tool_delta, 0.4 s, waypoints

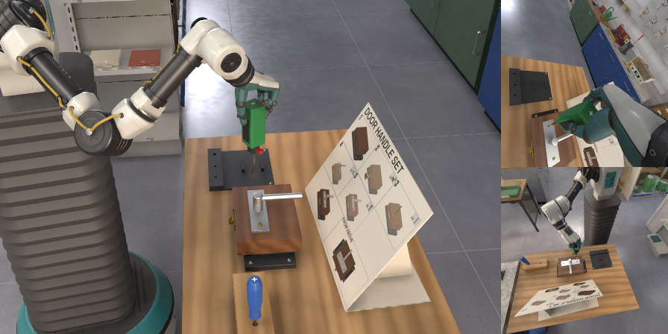R 1 696 1124, 4 100 -4, 63 0 78, 34, tips 27 21 124, 22 72 125, 5 68 125, -10 43 56, -22 42 51. Base. Camera 1010, -1 60 80, 100 1 0

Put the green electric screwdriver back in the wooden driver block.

R479474477502500531486t491528492i500484496m500489496r500499500l501499501 B500500500
